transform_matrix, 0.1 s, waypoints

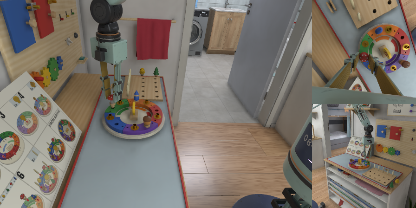R 796 -351 113, 0 0 -100, -82 58 0, 40. Base. Camera 669 435 557, -7 -85 -52, -100 5 6
matrix: -0.578 -0.816 0.000 0.796 -0.816 0.578 0.001 -0.351 -0.001 0.000 -1.000 0.113; gripper: 0.040
base: 0.000 0.000 0.000

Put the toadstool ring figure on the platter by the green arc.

matrix: -0.571 -0.821 -0.001 0.796 -0.821 0.571 -0.003 -0.351 0.004 -0.001 -1.000 0.110; gripper: 0.030
